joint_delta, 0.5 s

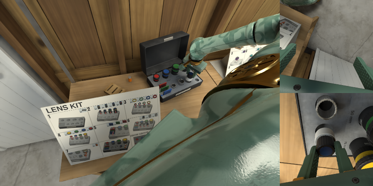R joints 35 92 -72 95 86 -61 123, 278 -621 900, 0 -26 -97, 100 -1 0, 30. L joints 80 62 -66 127 139 -131 94, 362 267 1127, 0 1 -100, 30 95 1, 110. Torso joints 417. Base. Head -42 55. Camera 95 -49 1443, 43 -38 -82, -67 -74 0

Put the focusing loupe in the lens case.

R496493497495490508504470 B500500500 E501500
